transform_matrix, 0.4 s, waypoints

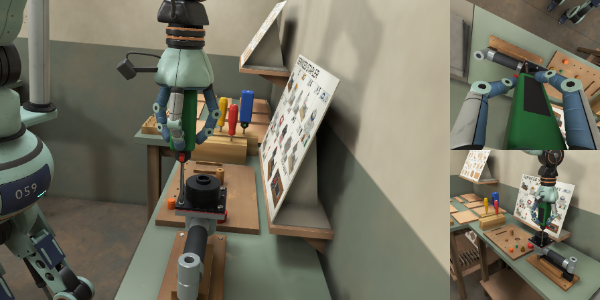R 515 -71 265, 2 -1 -100, -17 98 -1, 37, tips 0 -22 145, 29 10 145, -22 17 145. Base. Camera 747 -571 466, -28 89 -37, 94 33 8
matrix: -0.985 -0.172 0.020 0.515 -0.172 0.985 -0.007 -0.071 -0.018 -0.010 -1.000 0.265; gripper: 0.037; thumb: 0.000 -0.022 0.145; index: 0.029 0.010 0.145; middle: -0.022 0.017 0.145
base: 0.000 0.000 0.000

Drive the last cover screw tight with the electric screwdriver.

matrix: -0.976 -0.216 0.011 0.515 -0.216 0.976 -0.001 -0.071 -0.010 -0.003 -1.000 0.266; gripper: 0.022; thumb: 0.000 -0.005 0.137; index: -0.017 0.006 0.120; middle: 0.012 -0.009 0.118
